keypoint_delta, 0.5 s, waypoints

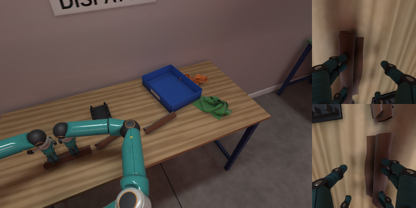R -439 918 563, -13 95 27, 42 30 -86, 80, tips 0 -49 145, 12 48 146, -12 48 146. L -532 917 521, -13 96 26, -42 -29 86, 80, tips 0 49 145, 12 -48 147, -12 -48 146. Base. Camera 977, 1 72 69, 100 -1 0

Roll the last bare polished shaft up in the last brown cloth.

R493500515500499500496500509t500500500i500499500m500500500 L493498515498497506501503500t500500500i500500500m500500500 B500500500
